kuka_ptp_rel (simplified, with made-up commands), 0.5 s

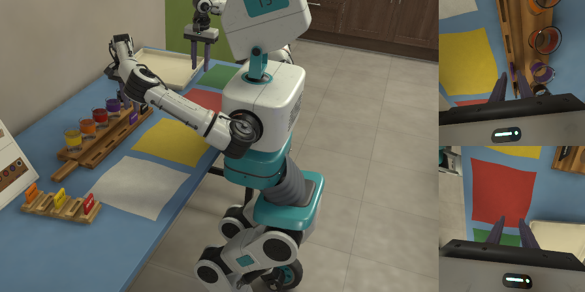R joints 144 59 -123 106 -61 98 -50, 397 -317 148, 1 0 -100, 100 1 1, 40. L joints 114 9 -105 64 120 -84 -38, 532 6 93, 0 -14 -99, 100 0 0, 28. Torso joints 214. Base. Camera -295 1360 961, 28 -79 -55, -93 -36 4

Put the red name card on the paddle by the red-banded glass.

R: PTP_REL {A1 -0.01, A2 0.08, A3 -0.02, A4 0.08, A5 -0.05, A6 -0.04, A7 0.01}
L: PTP_REL {A1 4.07, A2 9.63, A3 -1.44, A4 11.20, A5 -0.58, A6 -1.39, A7 2.42}
